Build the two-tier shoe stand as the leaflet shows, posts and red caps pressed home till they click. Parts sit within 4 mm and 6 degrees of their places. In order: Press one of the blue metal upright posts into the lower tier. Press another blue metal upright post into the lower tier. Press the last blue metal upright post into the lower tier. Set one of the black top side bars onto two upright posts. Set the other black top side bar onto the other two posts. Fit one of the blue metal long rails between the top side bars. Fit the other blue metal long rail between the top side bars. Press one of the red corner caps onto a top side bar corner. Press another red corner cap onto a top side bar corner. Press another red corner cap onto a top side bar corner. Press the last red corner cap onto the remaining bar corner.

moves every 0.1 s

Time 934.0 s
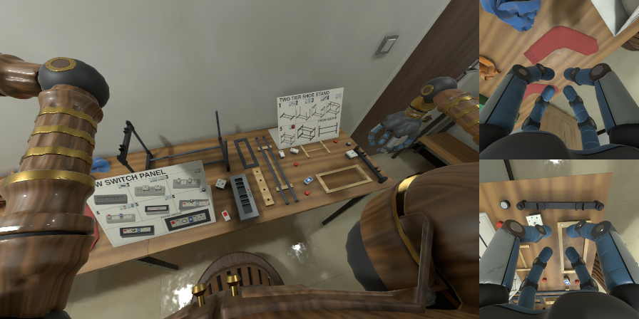C552 R671645382499600500444499417042t500469679i531500679m500531679r469500679e663578278 L310599309500600500597500522030t500525679i525500679m500475679r475500679e409546334 E487551

R506514499
R501510499
R499505499
hold
hold
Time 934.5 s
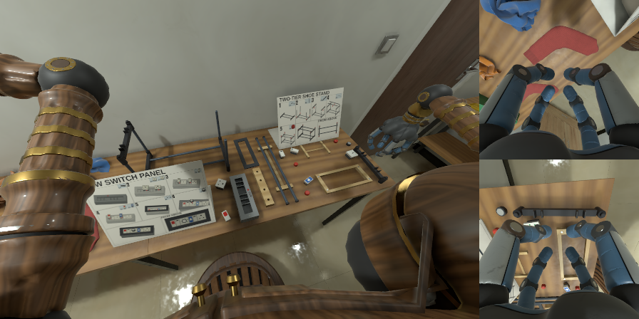C552 R673650382500600500444500417042t500469679i531500679m500531679r469500679e663581278 L310599309500600500597500522030t500525679i525500679m500475679r475500679e409546334 E487551

hold
hold
hold
R497498498
hold
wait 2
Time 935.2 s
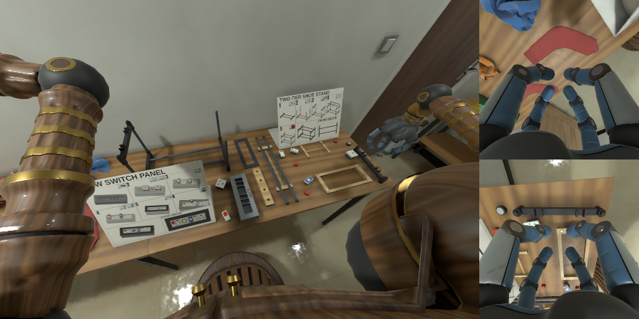C552 R673650382500600500444500417042t500469679i531500679m500531679r469500679e663581277 L310599309500600500597500522030t500525679i525500679m500475679r475500679e409546334 E487551

R504506500
R508515500
R510524500
R510529501e496514506
R507534501e496514507
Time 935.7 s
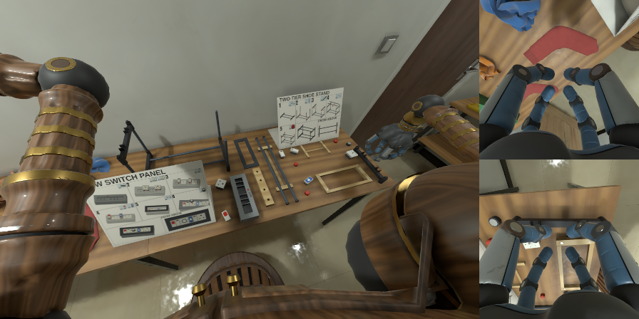C552 R677662383500600500444500417042t500469679i531500679m500531679r469500679e661586279 L310599309500600500597500522030t500525679i525500679m500475679r475500679e409546334 E487551

R505535500500501500500
R502531499
R500524499
R500517499
R499512498
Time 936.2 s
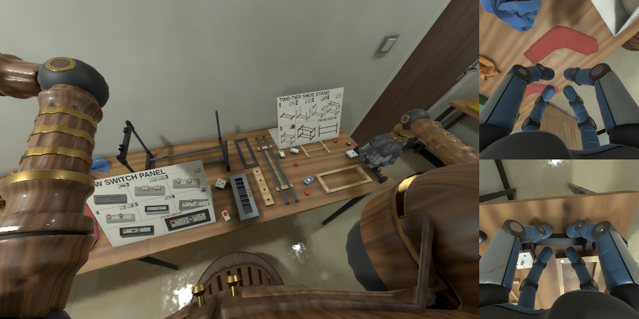C552 R678677383499600500443499418042t500469679i531500679m500531679r469500679e659594281 L310598309500600500597500522030t500525679i525500679m500475679r475500679e409545334 E487551

R499507499
R499503499
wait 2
Rt500502500i498500500m500498500r502500500
Rt500504500i496500500m500496500r504500500
Rt500504500i496500500m500496500r504500500
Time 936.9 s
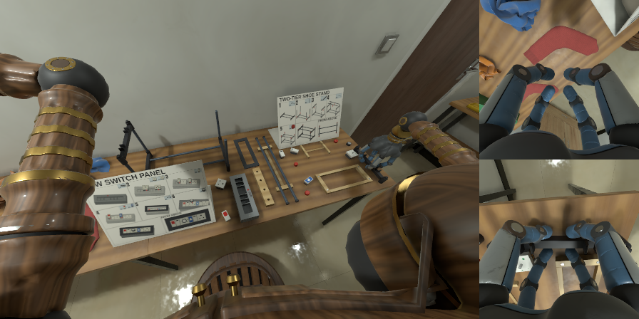C552 R678679383500600500443500418039t500471679i529500679m500530679r470500679e659595281 L310598309500600500597500522030t500525679i525500679m500475679r475500679e409545334 E487551

Rt500504500i496500500m500495500r505500500
Rt500504500i496500500m500495500r505500500
Rt500504500i495500500m500495500r505500500
Rt500505500i495500500m500495500r505500500
Rt500502499i497500498m500497498r503500498
